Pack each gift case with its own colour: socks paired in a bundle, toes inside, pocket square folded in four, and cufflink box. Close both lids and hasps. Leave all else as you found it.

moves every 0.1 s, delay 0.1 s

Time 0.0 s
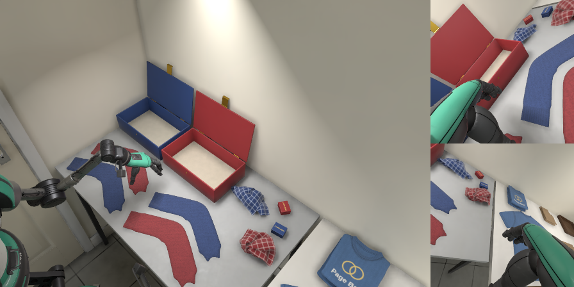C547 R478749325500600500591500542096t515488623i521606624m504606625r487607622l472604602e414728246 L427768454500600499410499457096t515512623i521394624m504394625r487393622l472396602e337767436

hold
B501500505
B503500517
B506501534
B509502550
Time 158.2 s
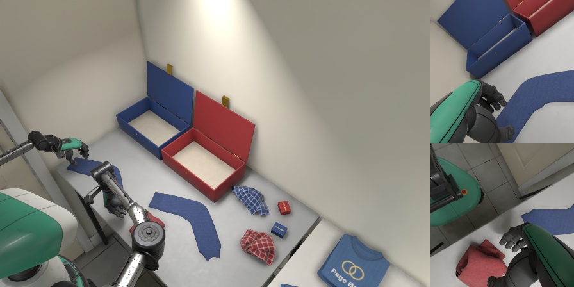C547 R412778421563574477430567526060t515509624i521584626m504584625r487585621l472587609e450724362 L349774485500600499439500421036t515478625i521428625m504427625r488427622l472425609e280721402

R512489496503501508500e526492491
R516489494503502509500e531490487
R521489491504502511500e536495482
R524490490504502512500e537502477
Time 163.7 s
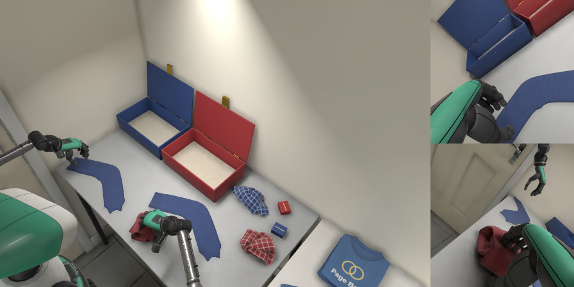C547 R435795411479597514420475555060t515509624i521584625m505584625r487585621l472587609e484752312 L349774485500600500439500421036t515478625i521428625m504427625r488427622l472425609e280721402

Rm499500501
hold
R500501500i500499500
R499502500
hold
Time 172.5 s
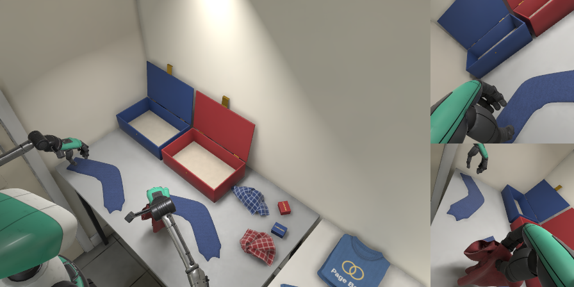C547 R444762417495599515468485594008t513540623i520564626m505563625r487560622l472560610e492737314 L349774485500600499439500421036t515478625i521428625m504427625r488427622l472425609e280722402

R510491503499513499500
R510491503499513499500
R510492503499513500500
R511492503499513500500t507529486
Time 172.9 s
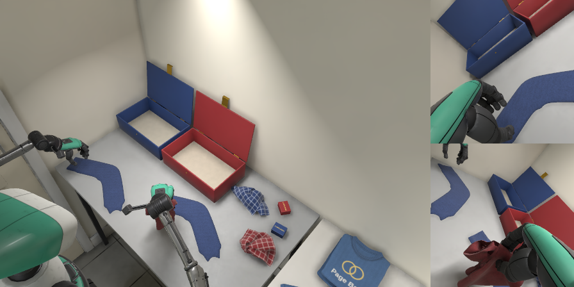C547 R448758418498599514485486598008t512540623i520564625m505563625r487560622l472560610e492736315 L349774485500600499439500421036t515478625i521428625m504427625r488427622l472425609e280722402

R511493503499512499500
R511493503499512499500
R511493503499512499500
R511494503499512500500l500499500
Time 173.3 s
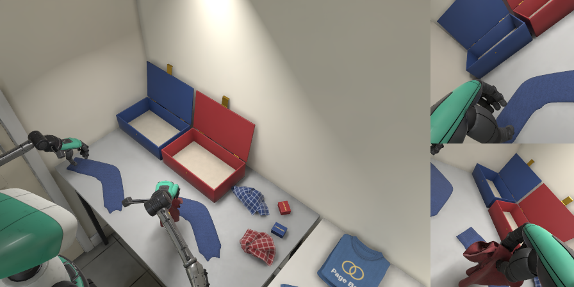C547 R452755419500599513502487599008t511540624i520563625m505563625r487560622l472560610e492735317 L349774485500600499439500421036t515478625i521428625m504427625r488427622l472425609e280722402

R511494503499512500500t507530485
R511495503499512500500
R511495503499511500500e500493506
R511496503499511500500m500491497r501494498
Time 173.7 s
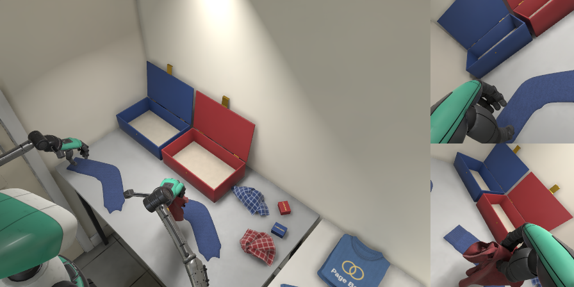C547 R457753420502599511519489598008t511540623i520563625m505563625r487560622l472559610e491733319 L349774485500600499439500421036t515478625i521428625m504427625r488427622l472425609e280722402

R511496503499511500500
R510496502499510500500
R510497502499510499500
R510498502499510500500i500482493
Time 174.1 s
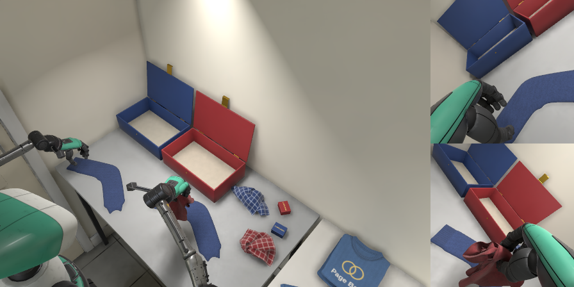C547 R461752421503600509533490594008t510540623i520563625m505563625r487559622l472559610e491731322 L349774485500600499439500421036t515478625i521428625m504427625r488427622l472425609e280722402

R509498502499509500500
R509497502500508500500
R509498502500507500500
R508499502500507500500
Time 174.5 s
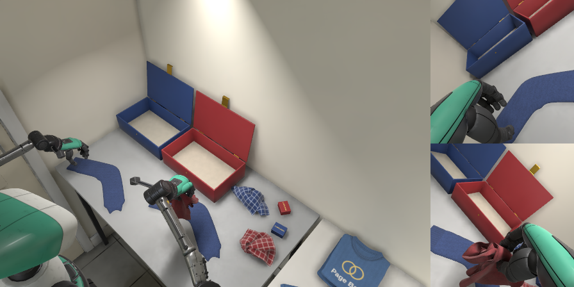C547 R465751422504600508544491589008t510539623i521562625m505563625r487559622l472559610e491731323 L349774485500600499439500421036t515478625i521428625m504427625r488427622l472425609e280722402

R507499502499507500500
R507499502499506500500
R506499501499505500500
R505500500500504500500
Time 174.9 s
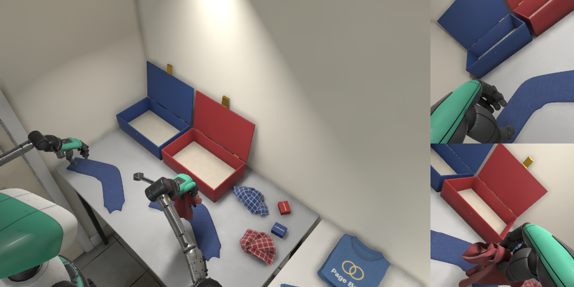C547 R468751423505600507551492585008t510539623i521562625m505563625r487559622l472559610e490730325 L349774485500600499439500421036t515478625i521428625m504427625r488427622l472425609e280722401

R503500500500503500500
hold
hold
hold
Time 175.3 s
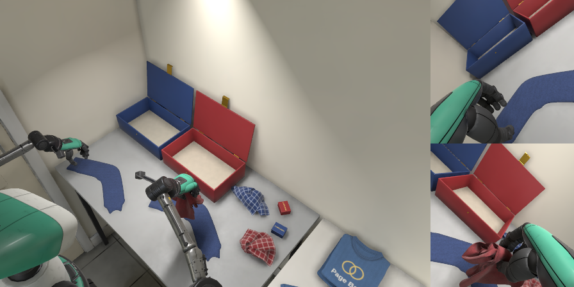C547 R469751423505600507554492584008t510539623i521562625m505563625r487559622l472559610e490730326 L349774485500600499439500421036t515478625i521428625m504427625r488427622l472425609e280722402

hold
hold
hold
hold
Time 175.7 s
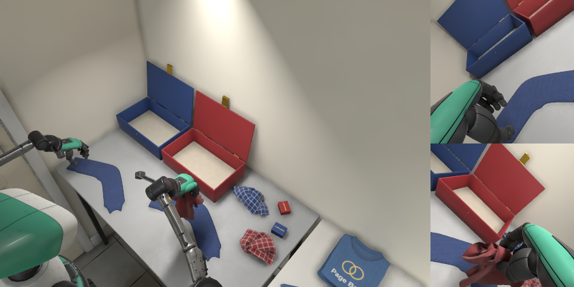C547 R469751423505600507554492584008t510539623i521562625m505563625r487559622l472559610e490730326 L349774485500600499439500421036t515478625i521428625m504427625r488427622l472425609e280722402

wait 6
B504502500
B511506500
B520510500
L501502503500500500500 B528514500
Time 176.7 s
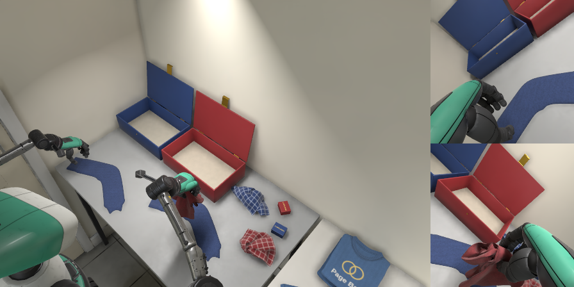C547 R470750425505600507554491584008t510539623i521562625m505563625r487559622l472559610e490730327 L350773487500600500439500421036t515478625i521428625m504427625r488427622l472425609e280722403

B534518500
B537520500
B538520500
B536518500
